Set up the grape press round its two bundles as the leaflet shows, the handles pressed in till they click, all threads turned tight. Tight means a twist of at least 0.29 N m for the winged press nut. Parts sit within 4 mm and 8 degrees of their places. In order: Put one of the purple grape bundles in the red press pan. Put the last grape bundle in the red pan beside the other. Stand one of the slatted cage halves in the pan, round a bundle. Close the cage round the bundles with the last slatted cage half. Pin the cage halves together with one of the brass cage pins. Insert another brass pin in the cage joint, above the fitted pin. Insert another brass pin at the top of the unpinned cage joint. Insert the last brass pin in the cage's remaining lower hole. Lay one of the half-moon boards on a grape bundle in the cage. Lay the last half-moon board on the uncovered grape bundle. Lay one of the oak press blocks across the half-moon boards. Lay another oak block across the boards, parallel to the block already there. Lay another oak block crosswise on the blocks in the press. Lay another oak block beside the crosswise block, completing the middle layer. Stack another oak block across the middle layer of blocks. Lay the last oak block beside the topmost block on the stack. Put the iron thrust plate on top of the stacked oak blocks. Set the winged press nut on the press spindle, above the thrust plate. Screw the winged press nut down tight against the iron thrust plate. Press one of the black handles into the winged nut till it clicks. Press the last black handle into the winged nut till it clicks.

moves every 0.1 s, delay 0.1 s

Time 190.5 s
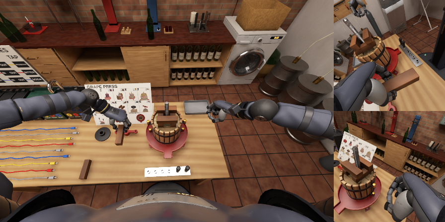C555 R549626328462592490474500597000t518539606i520551607m506544568r490541561l479540555e634557262 L439651326493597477400492498025t515474624i524434626m506434625r490457556l478458550e377565285 E500555

L539471522
L540473522
L541473521499500499500
L543473521e528493525
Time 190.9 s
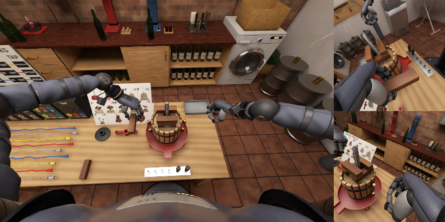C555 R549626328462592490474500597000t518539606i520551607m506544568r490541561l479540555e634557262 L458637337494597476400493498025t515474624i524434626m506434625r490457556l478458550e386562296 E500555

L543475520e530489525
L543475520500499499500
L542477518
L540485511
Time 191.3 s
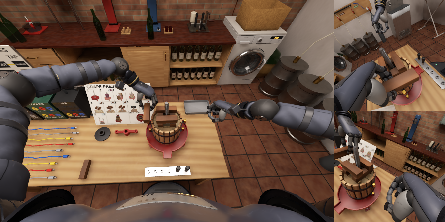C555 R549626328462592490474500597000t518539606i520551607m506544568r490541561l479540555e634557262 L477626346495597475400494497025t515474624i524434626m506434625r490457556l478458550e399558306 E500555

L534494504
L525500499e517499508
L516502497500500499500e511499505
L508502498
